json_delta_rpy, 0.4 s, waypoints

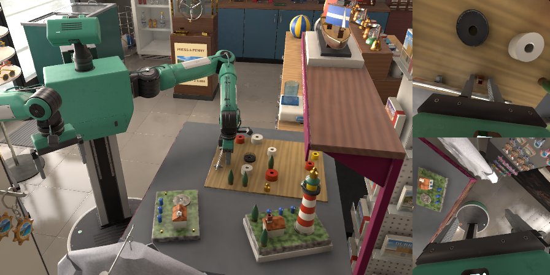R 565 -148 341, 0 1 -100, 19 -98 -1, 110. L 355 514 25, 0 0 -100, 86 -50 0, 31. Base. Camera 1501 -85 954, -78 33 -53, 41 91 -2

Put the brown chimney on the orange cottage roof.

{"right": {"position": {"x": -0.4, "y": -0.3, "z": 0.2}}, "left": {"position": {"x": -0.4, "y": -0.1, "z": -0.8}, "rotation": {"roll": 0.3, "pitch": -0.4, "yaw": 0.0}, "grip": 0.08}}
